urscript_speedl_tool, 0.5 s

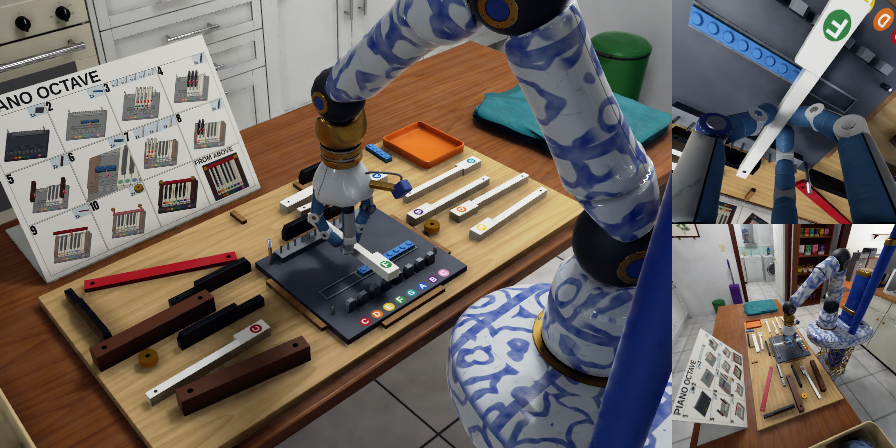R 2 683 888, 2 100 2, -77 3 -64, 13, tips 0 -16 147, 11 8 145, -11 8 145. Base. Camera 765, -1 59 81, 100 2 0

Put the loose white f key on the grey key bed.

speedl(in_tool([-0.002, 0.000, 0.020, 0.09, 0.02, -0.03]), a=5)
rq_move(255)
set_thumb([0.000, 0.002, -0.002])
set_index([0.002, 0.000, 0.001])
set_middle([-0.002, 0.000, 0.002])
set_base([0.000, 0.000, 0.000])
